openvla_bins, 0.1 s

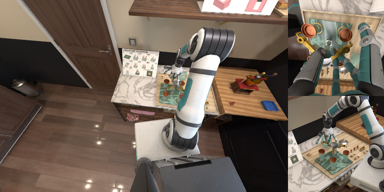R 276 -174 907, -1 51 86, 84 -46 28, 10, tips 0 -14 147, 89 -29 145, 8 10 147, -7 11 146, -90 -29 145. Base. Camera 1792, 0 -50 -86

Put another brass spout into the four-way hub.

128 128 128 128 128 128 0 128 128 128 128 128 128 128 128 128 128 128 128 128 128 128 128 128 128
